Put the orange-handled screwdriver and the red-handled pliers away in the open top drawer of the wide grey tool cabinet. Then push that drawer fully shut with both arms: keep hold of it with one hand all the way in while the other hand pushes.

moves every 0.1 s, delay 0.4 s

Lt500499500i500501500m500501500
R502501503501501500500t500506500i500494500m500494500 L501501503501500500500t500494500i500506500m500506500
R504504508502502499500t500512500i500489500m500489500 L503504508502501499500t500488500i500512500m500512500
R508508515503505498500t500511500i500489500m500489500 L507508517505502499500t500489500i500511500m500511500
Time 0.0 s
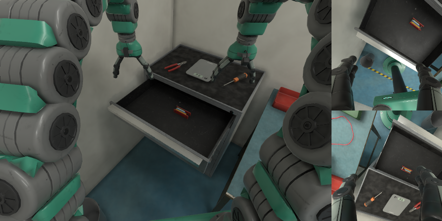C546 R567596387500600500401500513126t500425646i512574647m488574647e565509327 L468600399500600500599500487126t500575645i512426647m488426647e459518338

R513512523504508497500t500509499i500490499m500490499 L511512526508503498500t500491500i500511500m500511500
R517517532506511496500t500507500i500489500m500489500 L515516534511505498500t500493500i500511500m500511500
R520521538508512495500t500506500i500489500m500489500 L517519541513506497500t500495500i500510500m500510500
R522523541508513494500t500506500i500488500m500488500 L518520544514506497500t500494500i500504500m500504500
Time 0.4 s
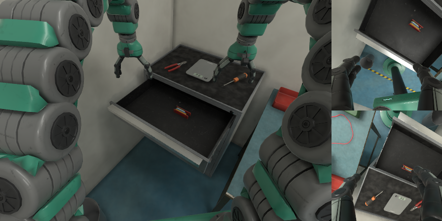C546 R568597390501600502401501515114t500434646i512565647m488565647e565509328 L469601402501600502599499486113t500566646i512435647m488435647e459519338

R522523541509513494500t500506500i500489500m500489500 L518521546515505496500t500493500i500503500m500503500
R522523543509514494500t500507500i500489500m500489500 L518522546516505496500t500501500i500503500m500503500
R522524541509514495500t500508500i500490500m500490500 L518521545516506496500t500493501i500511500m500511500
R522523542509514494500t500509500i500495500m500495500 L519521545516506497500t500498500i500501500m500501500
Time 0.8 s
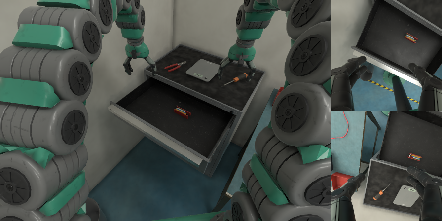C546 R575605404507599509405504531092t500443646i512552647m488552647e565514336 L475607417505599517598499479092t500557646i512448647m488448647e461524343

R522524542509513494500t500509500i500496500m500496500 L519521546515506497500t500494500i500503500m500503500
R522524542510513494500t500509500 L518522547515506496500t500500499i500496500m500496500
R522523542510513494500t500501500i500496500m500496500 L518520547516506496500t500501499
R522524542509514494500t500508499i500491499m500491499 L518522545516505496500
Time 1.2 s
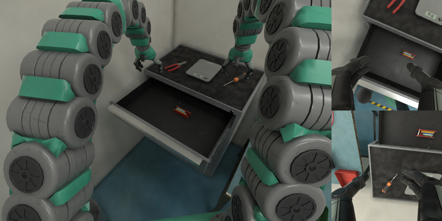C546 R585614421517597517413507550070t500452646i512539647m488539647e564522349 L483616436511593535596499471080t500552647i512454647m488454647e463532351

R522523542509514494500t500501500i500499500m500499500 L519523545516505496500
R522525542509513494500t500509499i500496499m500496499 L518522546516506496500
R523524542510513494500t500501500i500504500m500504500 L518523546516506496500
R521523540509512494500t500499500 L518521547516506496500
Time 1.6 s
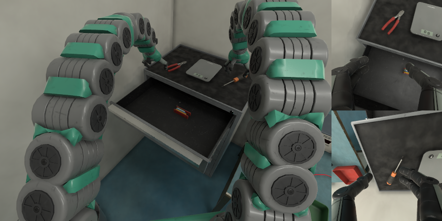C546 R594623439529593523425507566059t500459646i512535647m488535647e563534363 L491624456519584551593501463082t500551646i512451647m488451647e465544360

R518521536508511495500 L518523547516505497500
R514516527507509496500 L516521543515505497500
R510511519505506497500 L516520538514504497500
R505505510503503498500 L511513531512503497500
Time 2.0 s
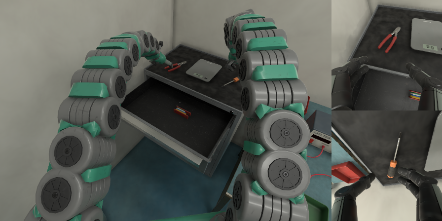C546 R604632456541588526440504580051t500465645i512533646m488533646e564549377 L499633475528571564590505456083t500551645i512451647m488451647e467560370

L509509521508502498500
L505505512505501499500
R500500500 L503501505503501499500
hold
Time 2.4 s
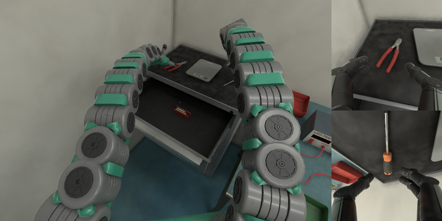C546 R609638467548584527450501586056t500463645i512535646m488535646e566563387 L505641492535558574587510451083t500551645i512451647m488451647e471582380

hold
R500500500 L501501501
L502505504
L504511507
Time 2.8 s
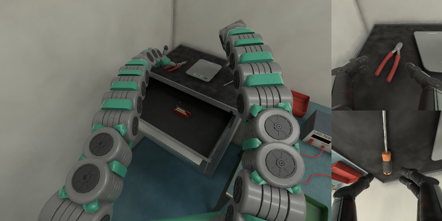C546 R609638467548583528450500587056t500463645i512535646m488535646e566564387 L507643497537554576586511450083t500551645i512451647m488451647e472591383

L506518512501500500500
L507523514
L506523511e499536509
L504520507
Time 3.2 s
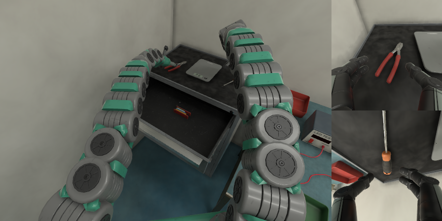C546 R610638467548583528450500587056t500463645i512535646m488535646e566564387 L508644498537553576586511450083t500551645i512451647m488451647e472592383

L502514504
L501510502
L500503501
R500500500
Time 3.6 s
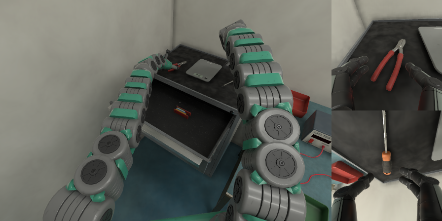C546 R609638467548583528450500587056t500463645i512535646m488535646e566564387 L510652502537553576586512450083t500551645i512451647m488451647e474607387

L500501500
Lt500495501i500502500m500502500
Lt500490501i500508500m500508500
Lt500486500i500511500m500511500
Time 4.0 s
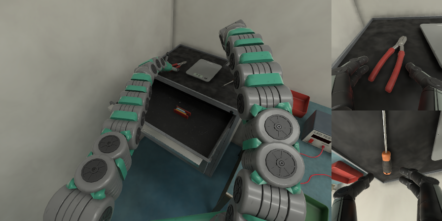C546 R609638467548583528450500587056t500463645i512535646m488535646e566564387 L510656503537553576586511450084t500552645i512451647m488451647e474611388

Lt500490500i500511500m500511500
Lt500494500i500512500m500512500
Lt500502500i500512500m500512500
Li500512500m500500499
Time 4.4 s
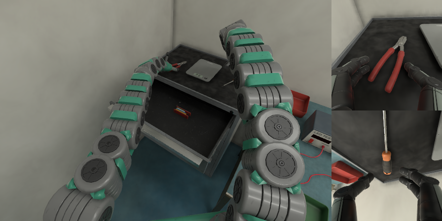C546 R610638467548583528450500587056t500463645i512535646m488535646e566564387 L510656503538552576586511450074t500546646i512455647m488455647e474611388

Lt500496499i500502499m500502499
Lt500485498i500505498m500508498
Lt500477495i500510496m500516497
Lt500477495i500513496m500520496
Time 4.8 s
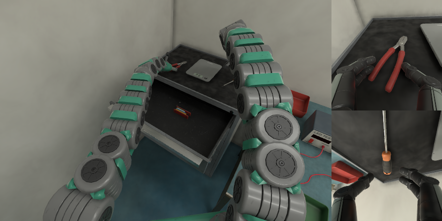C546 R610638467548583528450500587056t500463645i512535646m488535646e566564387 L510656503537552577586512450058t500542646i512469647m488464647e474611388

L500500500t500477494i500512497m500525495
Lm500526495
Li500505499m500527494
Lt500478495
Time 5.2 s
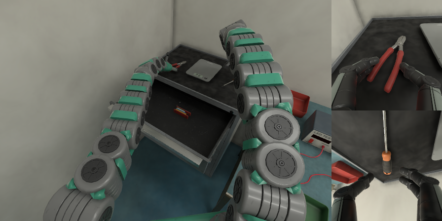C546 R610638467548583528450500587056t500463645i512535646m488535646e566564387 L510656503537553576586512450048t500536645i512479644m488462646e474611388

L499499498499499500500m500528494
L498498494497498501500
L497497488494496502500
L495498483491494503500
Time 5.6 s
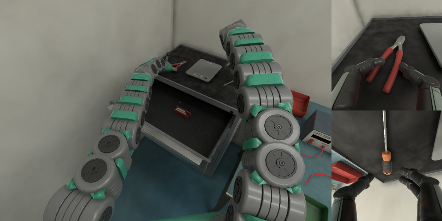C546 R610638467548583528450500587056t500463645i512535646m488535646e566564387 L511656503537553576586512450042t500535645i512488642m488462646e474611388

R500500500 L494498480490493504500
L494498479490493505500
L496498484491494504500
L496499490494495503500t500484496i500501500m500523496
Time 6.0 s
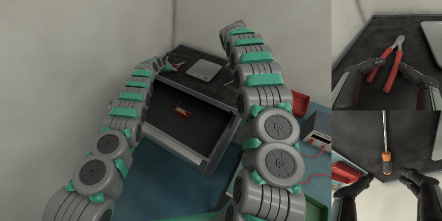C546 R610638467548583528450500587056t500463645i512535646m488535646e566564387 L510655500534557575587511453041t500534645i512489642m488461647e475606386

L498500495t500494499m500508499
Lt500501500i500499500m500499500
L499500500499500500500t500501500i500498500m500499500
Lt500501500i500497500m500499500
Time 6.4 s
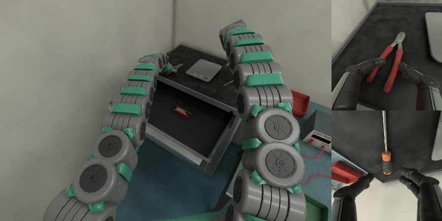C546 R610638467548583528450500587056t500463645i512535646m488535646e566564387 L507655492524567570591510459041t500534645i512489642m488461647e480595382

Lt500502500i500496500m500498500
Lt500505500i500491502m500495500
Lt500511500i500477504m500490500
Lt500508500i500474504m500493500
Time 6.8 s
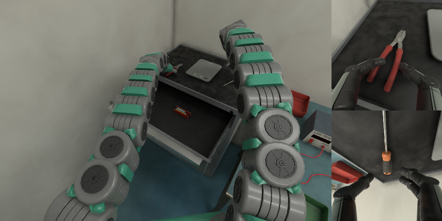C546 R610638467548583528450500587056t500463645i512535646m488535646e566564387 L507655491523569569591510460045t500536645i512488642m488459647e481595382

Lt500504500i500480502m500497500
Li500489501m500502500
Li500495500m500503500
Li500497500m500504500
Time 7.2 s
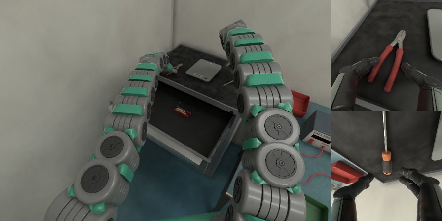C546 R610638467548583528450500587056t500463645i512535646m488535646e566564387 L507655491523569569591510460064t500543645i512473645m488452647e481595382

Lm500504500
hold
Lm500501500
hold
hold
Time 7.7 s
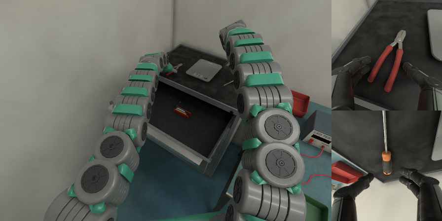C546 R610638467548583528450500587056t500463645i512535646m488535646e566564387 L507655491523569569591510460072t500545645i512457646m488454647e481595382

R502506501 L500498500501503500500t500499500i500501500m500501500
R504513503 L500495500502506499500t500494500i500505500m500504500
R507521504501500499500 L499492500504511499500t500498500i500501500m500501500
R508526505 L500491500505515499500t500493500i500505500m500505500
R507526503 L500491503506517498500t500501500i500499500m500500499
R504522502 L504492506506518498500
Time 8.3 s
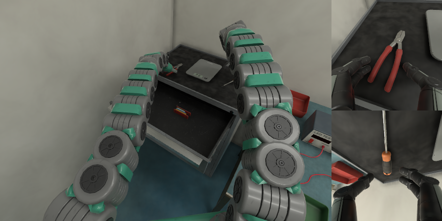C546 R610640467548583528450500587056t500463645i512535646m488535646e566565387 L507654491524568569590510458071t500545645i512457646m488456647e480594382

R502517500 L506499508506516498500m500498500
R501512500t500503500i500497500m500497500 L507506508505513498500
R500506500t500508500i500492500m500492500 L505511506503508498500
Rt500512500i500488500m500488500 L503515503502504499500
